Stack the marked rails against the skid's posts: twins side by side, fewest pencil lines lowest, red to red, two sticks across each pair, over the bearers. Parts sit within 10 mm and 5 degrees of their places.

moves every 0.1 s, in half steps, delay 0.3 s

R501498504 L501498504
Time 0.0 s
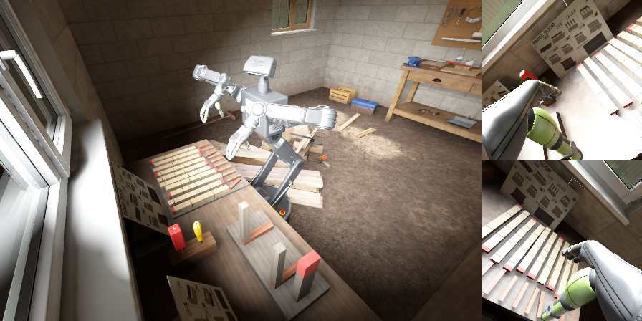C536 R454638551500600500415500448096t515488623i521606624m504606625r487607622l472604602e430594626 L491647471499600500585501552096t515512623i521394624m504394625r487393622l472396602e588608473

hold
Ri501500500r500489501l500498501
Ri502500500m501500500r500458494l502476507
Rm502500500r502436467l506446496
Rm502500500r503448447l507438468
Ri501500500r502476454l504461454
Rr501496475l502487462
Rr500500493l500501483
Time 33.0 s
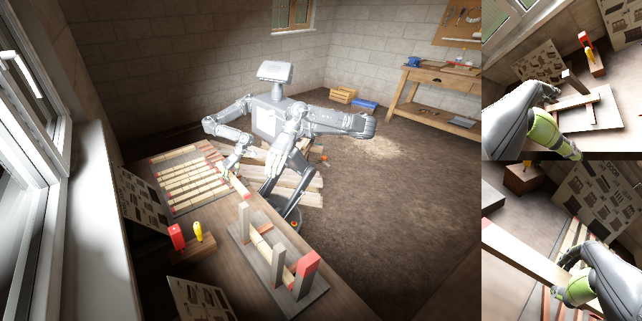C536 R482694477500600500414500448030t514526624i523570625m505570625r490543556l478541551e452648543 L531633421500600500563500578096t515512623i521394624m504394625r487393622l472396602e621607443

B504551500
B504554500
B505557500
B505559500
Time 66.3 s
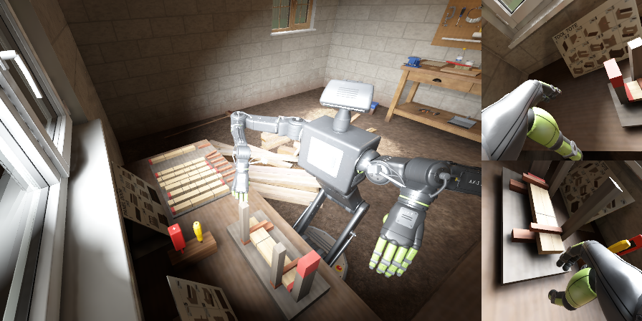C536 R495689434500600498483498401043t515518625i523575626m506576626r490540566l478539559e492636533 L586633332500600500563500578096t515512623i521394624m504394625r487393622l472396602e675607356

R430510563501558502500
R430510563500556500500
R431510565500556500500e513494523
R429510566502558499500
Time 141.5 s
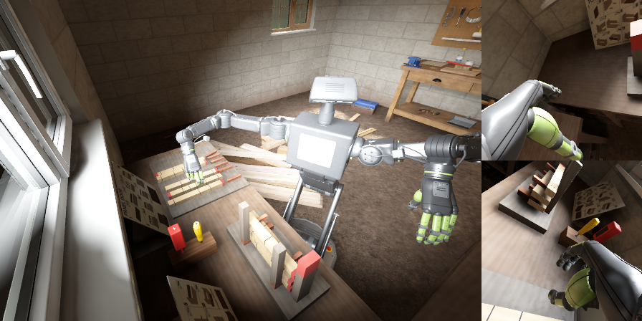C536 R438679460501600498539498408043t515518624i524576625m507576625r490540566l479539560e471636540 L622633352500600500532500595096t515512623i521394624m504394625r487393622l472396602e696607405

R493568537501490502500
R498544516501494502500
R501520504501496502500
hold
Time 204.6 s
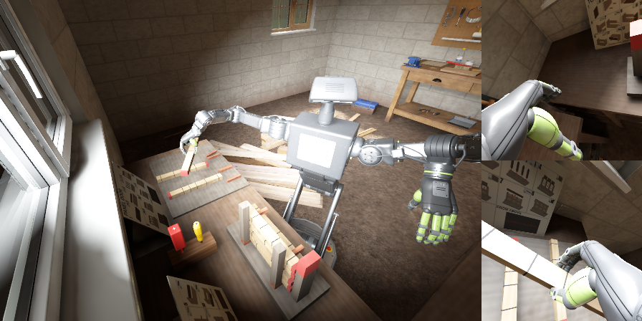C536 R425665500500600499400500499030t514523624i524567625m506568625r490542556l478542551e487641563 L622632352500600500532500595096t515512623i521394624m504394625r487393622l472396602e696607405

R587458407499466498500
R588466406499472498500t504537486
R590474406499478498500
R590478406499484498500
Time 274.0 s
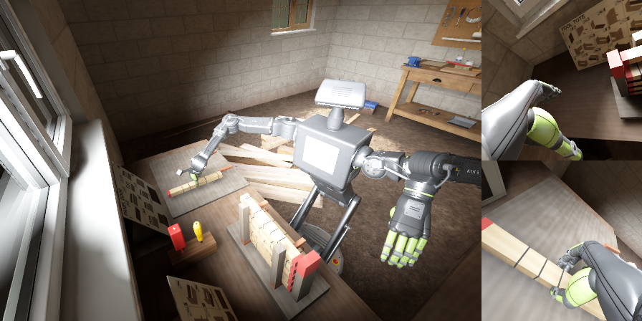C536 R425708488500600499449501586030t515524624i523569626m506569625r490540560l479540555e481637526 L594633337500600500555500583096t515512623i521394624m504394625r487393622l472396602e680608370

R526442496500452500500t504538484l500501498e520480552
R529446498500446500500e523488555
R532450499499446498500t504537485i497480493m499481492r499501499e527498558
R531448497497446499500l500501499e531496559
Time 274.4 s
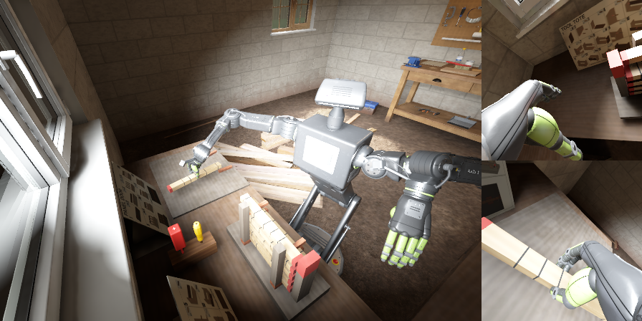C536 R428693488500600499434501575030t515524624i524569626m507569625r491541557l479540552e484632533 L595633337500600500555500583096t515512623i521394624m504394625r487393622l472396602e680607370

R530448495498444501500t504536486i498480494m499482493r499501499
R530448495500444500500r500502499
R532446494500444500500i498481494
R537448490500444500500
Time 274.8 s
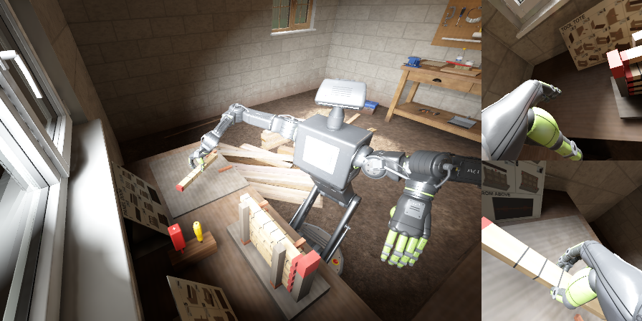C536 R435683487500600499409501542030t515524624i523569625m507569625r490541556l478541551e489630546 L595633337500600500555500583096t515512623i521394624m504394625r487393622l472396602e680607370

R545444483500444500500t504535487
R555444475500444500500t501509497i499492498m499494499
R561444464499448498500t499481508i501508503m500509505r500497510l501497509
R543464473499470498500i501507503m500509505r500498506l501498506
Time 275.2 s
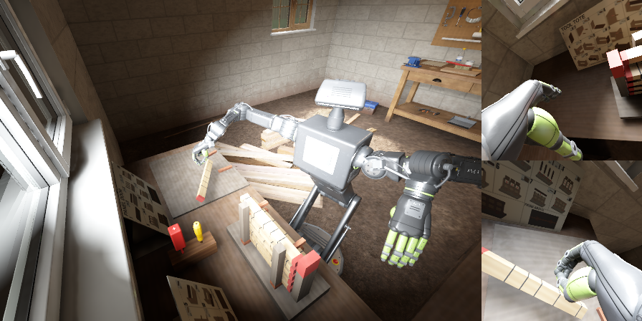C536 R442671485500600499400500501000t517549616i523556622m506554620r490543556l478542551e496632556 L595633337500600500555500583096t515512623i521394624m504394625r487393622l472396602e680608370

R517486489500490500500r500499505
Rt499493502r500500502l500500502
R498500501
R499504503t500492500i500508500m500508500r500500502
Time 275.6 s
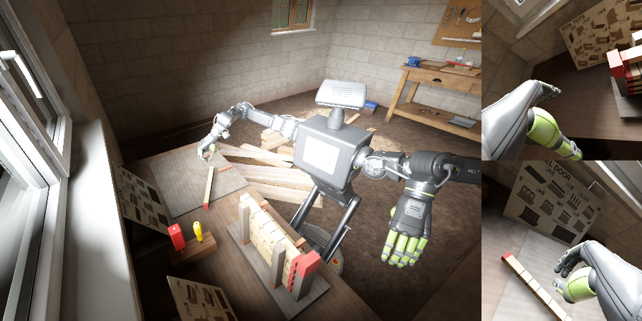C536 R452662480500600499404500472012t516534623i524562625m506561624r490541562l479539557e498632559 L595633337500600500555500583096t515512623i521394624m504394625r487393622l472396602e680608370

R498524505500504500500t500484500i500516500m500517500r500500502l500500502
R493548509500510500500i500515500m500515500
R485572512500516500500t500490500
R480590516500520500500
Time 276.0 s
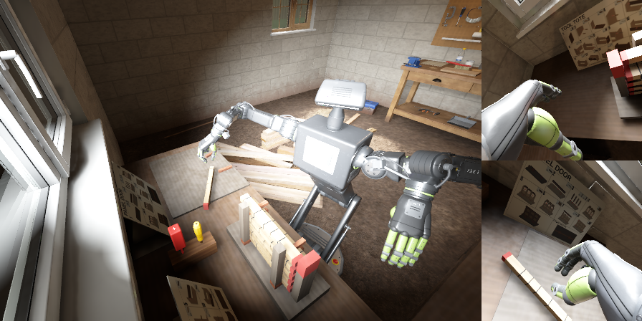C536 R452663480500600499404500472024t515528624i524567625m506567625r490541564l479539558e498633559 L595633337500600500555500583096t515512623i521394624m504394625r487393622l472396602e680608370

R479600517502522499500
R479600517503522501500
R482590515501520502500
R486574514500516500500
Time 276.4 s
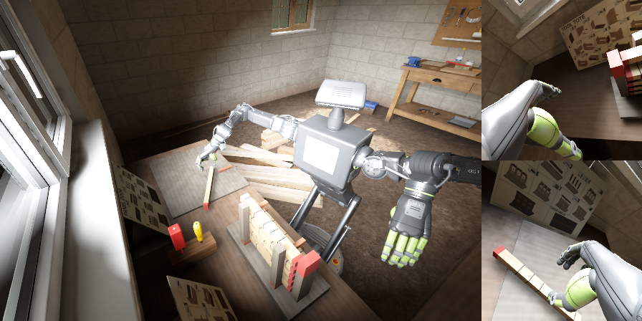C536 R448680483500600499401500484049t515515624i524579625m506579625r490541566l478539560e499635560 L595633337500600500555500583096t515512623i521394624m504394625r487393622l472396602e680608370

R489552511500512500500
R493530505
R499512503501502502500
R501502502500502500500
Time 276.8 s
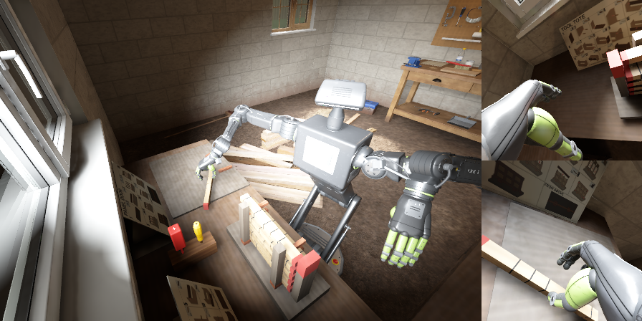C536 R444700486501600500400501499050t515514624i524579625m506579625r490541566l478539560e496637557 L595633337500600500555500583096t515512623i521394624m504394625r487393622l472396602e680608370

hold
hold
hold
hold
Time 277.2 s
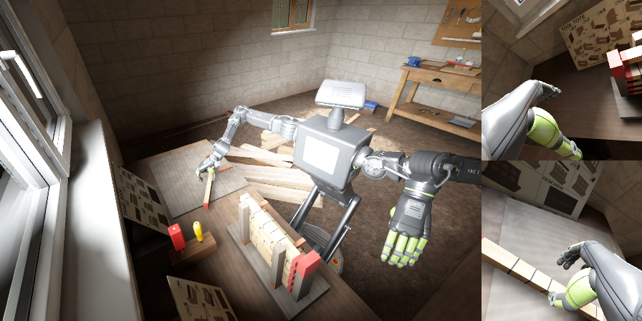C536 R444702486500600500400500500050t515514624i524579625m506579625r490541566l478539560e496637556 L595633337500600500555500583096t515512623i521394624m504394625r487393622l472396602e680608370

R501498497
hold
R502498499
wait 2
R500514500
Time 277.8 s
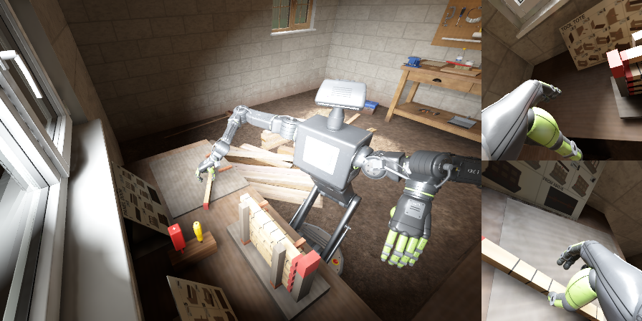C536 R444702486500600500400500500050t515514624i524579625m506579625r490541566l478539560e496637556 L595633337500600500555500583096t515512623i521394624m504394625r487393622l472396602e680608370

R500532500
R500540500
R498538501e489500489
R498526501e490498491
R496510500e497500497
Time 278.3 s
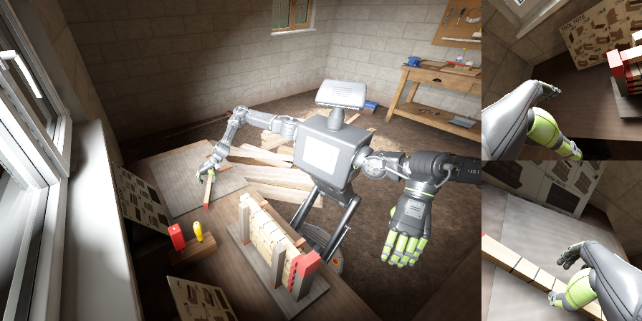C536 R444706485501600500400501500050t515514624i524579625m506579625r490541566l478539560e495637555 L595633337500600500555500583096t515512623i521394624m504394625r487393622l472396602e680608370

R492500501e497500499
R487492501e499498498
R485486499e497496499
R483486500e499498498
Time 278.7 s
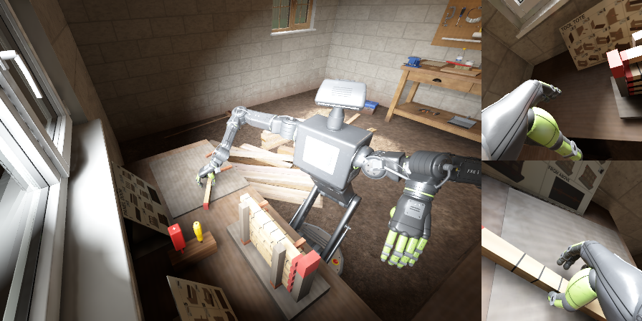C536 R443711485501600500400501500050t515514624i524579625m506579625r490541566l478539560e494637553 L595633337500600500555500583096t515512623i521394624m504394625r487393622l472396602e680608370

R481488501e499498496
R481492501e498498494
R483494500e496496495
R487494501e498498494
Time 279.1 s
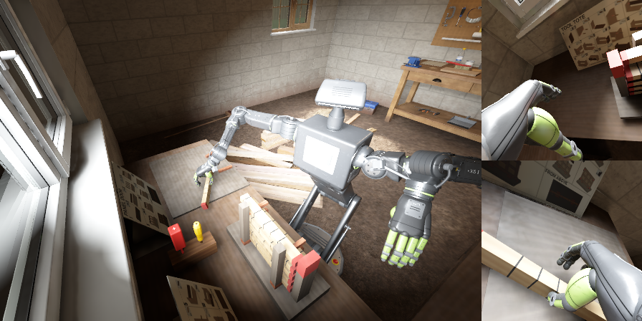C536 R439709485501600500400501500050t515514624i524579625m506579625r490541566l478539560e494637553 L595633337500600500555500583096t515512623i521394624m504394625r487393622l472396602e680608370

R494494500e499498498
R500492500e500498500
R507488502
R513486501
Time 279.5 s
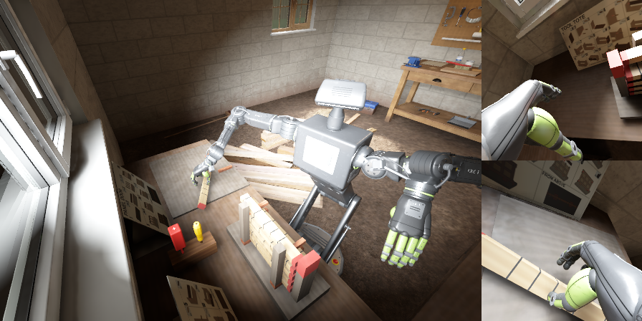C536 R435708485501600500400501500050t515514624i524579625m506579625r490541566l478539560e493637552 L595633337500600500555500583096t515512623i521394624m504394625r487393622l472396602e680608370

R513488499
R509492501
hold
hold
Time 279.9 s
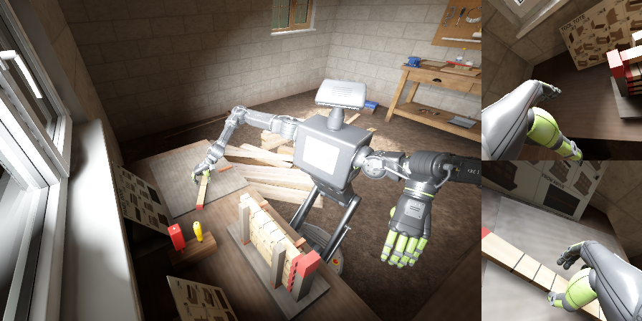C536 R437706485500600500400500500050t515514624i524579625m506579625r490541566l478539560e493636553 L595633337500600500555500583096t515512623i521394624m504394625r487393622l472396602e680608370

hold
R498510501t500505500i500498500m500499500
R496522501499498503500t501513498i499494499m500495499r500500499l501500498
R496528501t500506500i500498500m500498500r500499500l501500500
R500524500498500501500t501513498i499493499m500493499r500500498l500500498
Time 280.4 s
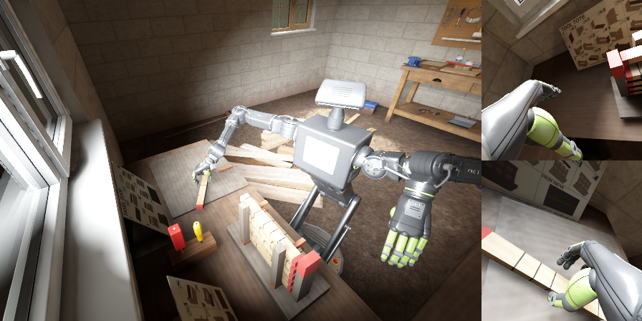C536 R438706485500600500400500500050t515514624i524579625m506579625r490541566l478539560e494636553 L595633337500600500555500583096t515512623i521394624m504394625r487393622l472396602e680608370

R503518501t499495501i500501501m500500501r500500501l500500501
R501514502t499494501
R501510502t499491501
R500502500t500496500
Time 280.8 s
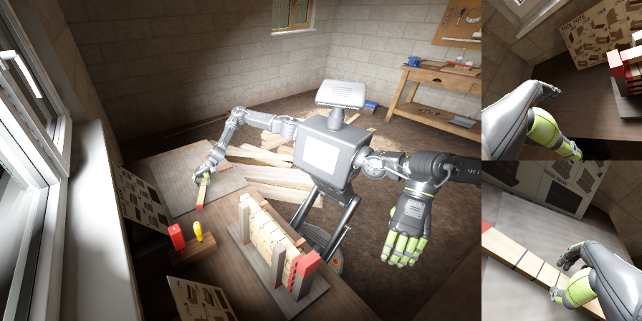C536 R437711485500600499400500499037t516523624i523575625m506576625r490540565l479539559e493637552 L595633337500600500555500583096t515512623i521394624m504394625r487393622l472396602e680608370

Rt500499500
hold
Rt500507500i500493500m500494500
R502498499t500513500i500487500m500488500
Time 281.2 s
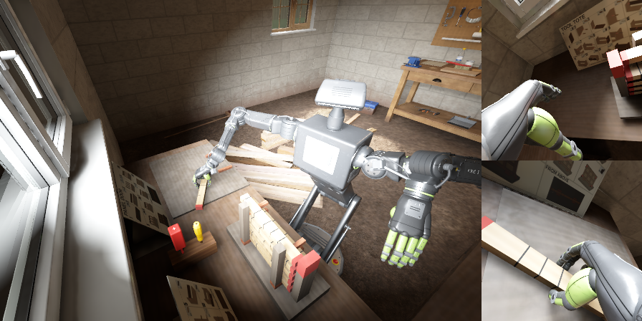C536 R437713486500600499400500500044t515517625i523576626m506576625r490540566l479539560e493638552 L595633337500600500555500583096t515512623i521394624m504394625r487393622l472396602e680608370

R502500499m500488500
Rt501508498i500496498m500497498r500500499l500500499
Rt503525492i499491496m500492495r500500497l500500497
Rt504538484i498485494m499486492l501500497
Rt504538484i498482494m499483493r500500497
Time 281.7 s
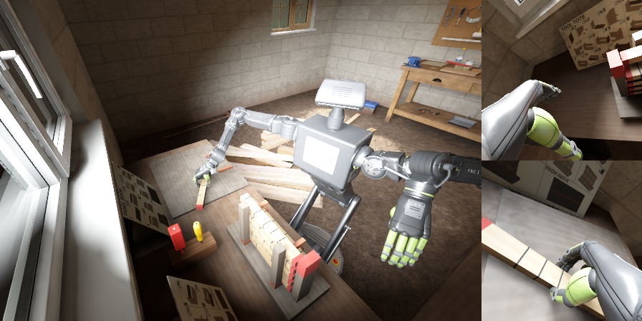C536 R437713485499600499400499500032t515522625i524569627m506569627r490540566l479539560e493638551 L595633337500600500555500583096t515512623i521394624m504394625r487393622l472396602e680608370

Rt504539483i497477493m499479492r500500497l501501497
R501492502
R501466502r500500497
R501434497r500500497l500500498
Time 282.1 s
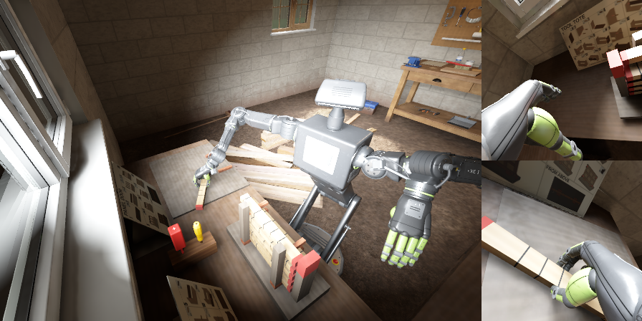C536 R437714485500600499400500499030t515526624i524570625m506570625r490540563l479539557e493638551 L595633337500600500555500583096t515512623i521394624m504394625r487393622l472396602e680608370

R507408491500496500500
R516400481500490500500r500501497l500500498
R532396460500482500500
R543396445500474500500
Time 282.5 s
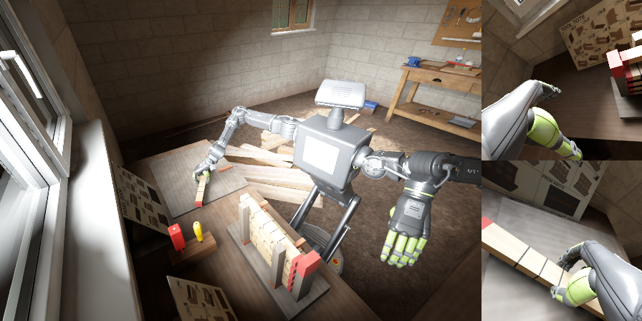C536 R437705485500600499400499499030t515525624i523570625m506570625r490540559l479540554e494637553 L594633337500600500555500583096t515512623i521394624m504394625r487393622l472396602e680608370

R549398438500470500500i498478493m499480492r499501499l500501499e492476486
R552398435500470500500e488468479
R554400434500470500500e484462470
R559404435500472500500t505538484i497479493m500481492r500501499l500501499
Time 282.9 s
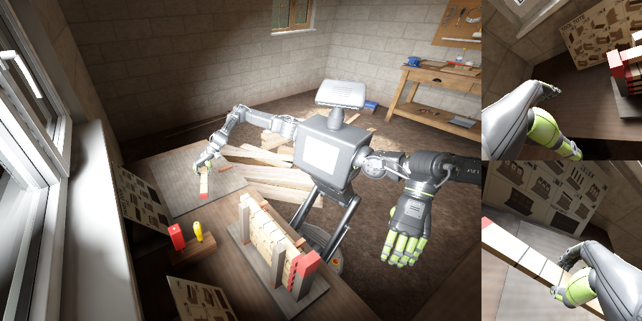C536 R444683476499600499401499484030t515525624i523570625m506570625r490541557l479540552e495634554 L595633337500600500555500583096t515512623i521394624m504394625r487393622l472396602e680608370

R564408433499476498500
R571418432499480498500
R579426431500484500500
R584432429500486500500
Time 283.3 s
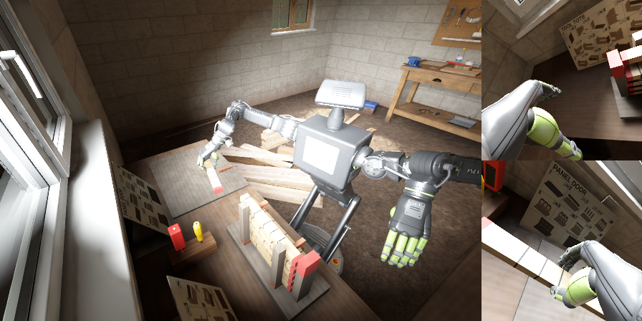C536 R457662462499600499407499463030t515525624i523570625m507570625r490542556l478541551e492627549 L595633337500600500555500583096t515512623i521394624m504394625r487393622l472396602e680608370

R593442428e489438427
R597452429500496500500e495434420
R598466426e498440411
R597478423e503446402
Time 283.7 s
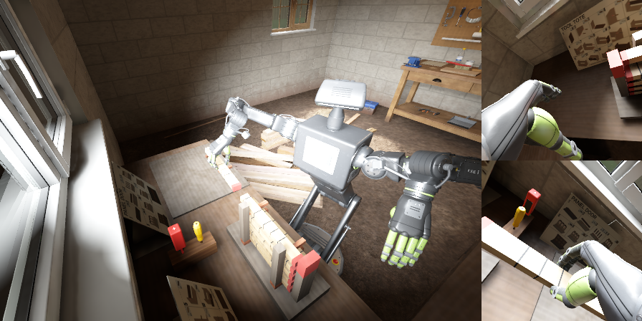C536 R474647447500600499412499452030t515525624i523570625m507570625r490542556l478542551e488617536 L595633337500600500555500583096t515512623i521394624m504394625r487393622l472396602e680608370

R595490419499498498500e511450395
R595500417e518456390
R592508416498498501500e525464386
R589516415498498501500e532474383
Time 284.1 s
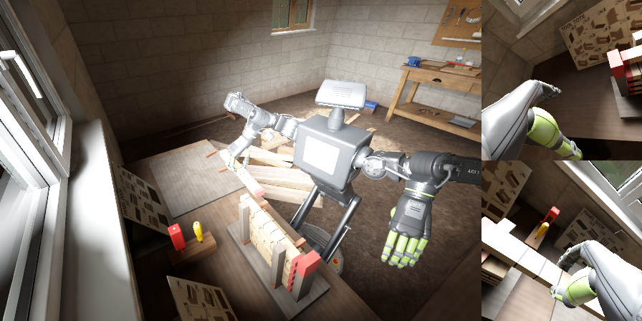C536 R496641430499600499413499451030t515525624i522570625m507570625r490542556l478542551e487603517 L595633337500600500555500583096t515512623i521394624m504394625r487393622l472396602e680608370

R587522413e539484384
R585528414500496500500e546494386
R580530418e549502393
R571530424e551508404
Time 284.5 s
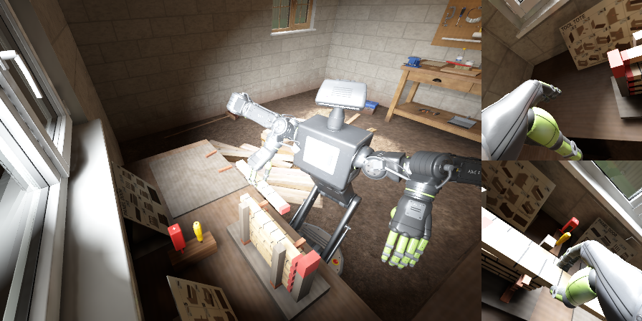C536 R516644411499600499413499450030t515525624i522570625m507570625r490542556l478542551e493595491 L595633337500600500555500583096t515512623i521394624m504394625r487393622l472396602e680607370

R553522443497498499500e542508431
R535516463
R516506485
hold
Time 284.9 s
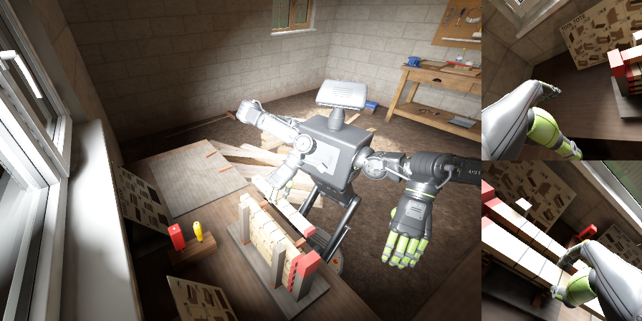C536 R532651393499600500414500448030t515525624i522570625m507570625r490542556l478542551e504595468 L595633337500600500555500583096t515512623i521394624m504394625r487393622l472396602e680607370

hold
hold
hold
hold
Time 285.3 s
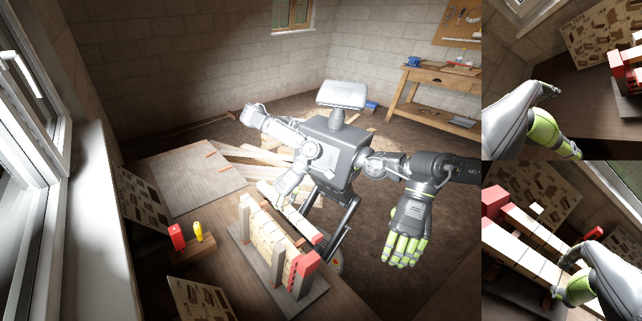C536 R536653390500600499415500448030t515525624i522570625m507570625r490542556l478542551e508596462 L595633337500600500555500583096t515512623i521394624m504394625r487393622l472396602e680607370

Rt503538483i499479493m498481492r500501500
R500496506
hold
R500496504
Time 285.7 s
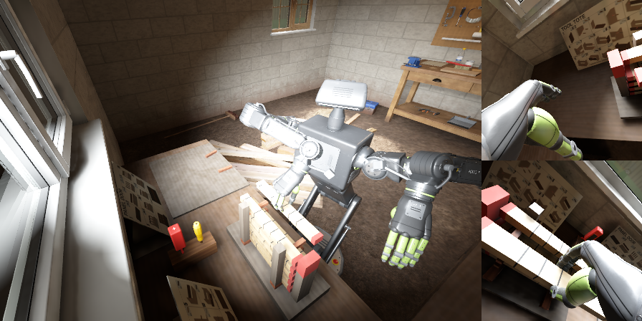C536 R536653390500600499415500448030t515525624i522570625m507570625r490542556l478542551e508596462 L595633337500600500555500583096t515512623i521394624m504394625r487393622l472396602e680607370

hold
hold
R491504486
R484514470498504501500
R485520472
